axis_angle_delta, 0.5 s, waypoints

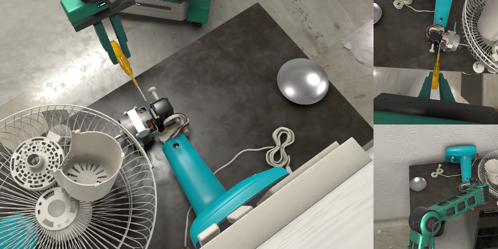R 974 142 93, 22 19 -96, 65 -76 0, 19. Camera 1404 372 901, -34 -6 -94, -17 98 0

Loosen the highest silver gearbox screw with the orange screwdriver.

position: -0.5 0.5 -0.4; rotation: -0.55 0.73 -0.40 1.3; gripper: 0.0
